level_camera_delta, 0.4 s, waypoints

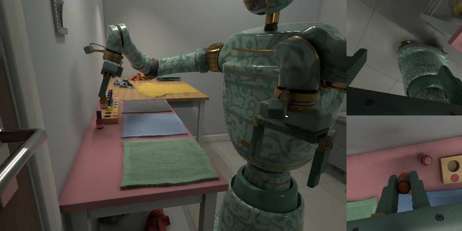R -256 176 762, -32 94 -10, -28 1 96, 18. L 221 223 372, 1 100 0, -53 0 85, 110. Base. Camera 1132, 1 32 95, 100 -2 0

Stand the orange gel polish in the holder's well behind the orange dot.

R466510649501507499498 L500500500 B500500500
